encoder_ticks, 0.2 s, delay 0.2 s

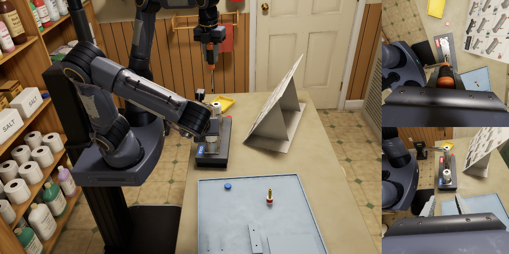R joints 22 10 1 98 23 83 63, 391 -250 284, -1 71 -71, 100 1 0, 48. L joints -25 18 11 78 -20 96 -75, 409 88 391, 0 1 -100, 94 -35 -1, 29. Torso joints 575. Base. Camera 488 -1055 867, -13 81 -57, 99 10 -10
2302,2162,2055,3163,2309,2988,2765,48,1761,2255,2170,2935,1824,3143,1198,29,575,0,0,2048

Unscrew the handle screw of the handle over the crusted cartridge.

2302,2162,2056,3163,2308,2988,2765,48,1851,2229,2219,2985,1809,3109,729,0,575,0,0,2048
